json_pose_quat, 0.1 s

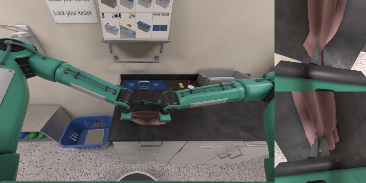R 461 -139 42, 25 0 -97, 97 0 25, 7. L 460 54 54, 24 0 -97, -97 0 -24, 8. Base. Head 0 41. Camera 139 0 538, 75 0 -66, 0 -100 0
{"right": {"position": [0.461, -0.139, 0.042], "rotation": [0.088, 0.703, 0.700, 0.091], "gripper": 0.007}, "left": {"position": [0.460, 0.054, 0.054], "rotation": [0.087, -0.701, 0.703, -0.086], "gripper": 0.008}, "base": [0.000, 0.000, 0.000], "head": [0.002, 0.720]}

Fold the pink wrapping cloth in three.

{"right": {"position": [0.469, -0.140, 0.031], "rotation": [0.076, 0.704, 0.702, 0.079], "gripper": 0.004}, "left": {"gripper": 0.006}}
